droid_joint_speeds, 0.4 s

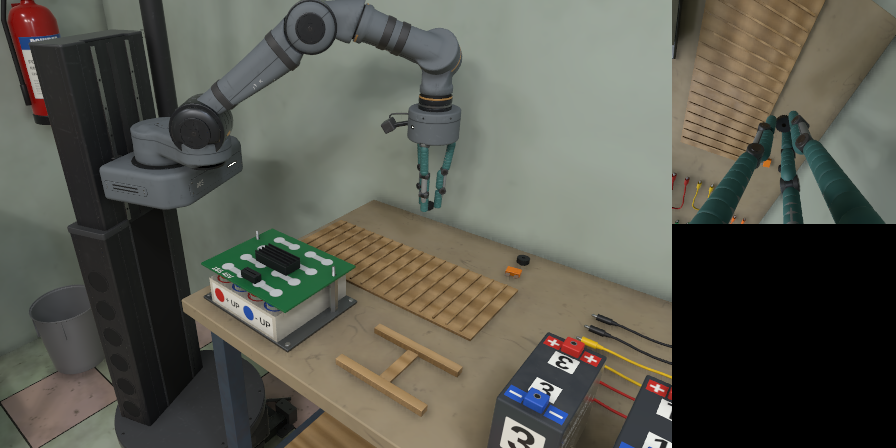R joints 20 -40 43 67 -23 81 -52, 638 101 111, 1 0 -100, -76 66 -1, 23. Torso joints 751. Base. Camera 816 -867 563, -33 82 -46, 93 37 0

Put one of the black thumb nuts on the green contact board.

[0.62, -0.63, -0.59, 0.95, 0.15, -0.45, -0.91, 0.89, 0.000, 0.000, 0.000, 0.000]
